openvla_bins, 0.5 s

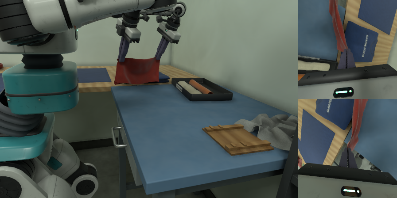R -129 -190 915, -29 71 64, 53 67 -51, 3. L 48 -228 1056, -36 73 58, -53 -67 52, 2. Base. Camera 1087, 3 -95 -31

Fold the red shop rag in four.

111 119 168 139 176 149 1 135 131 130 139 176 149 0 128 128 128
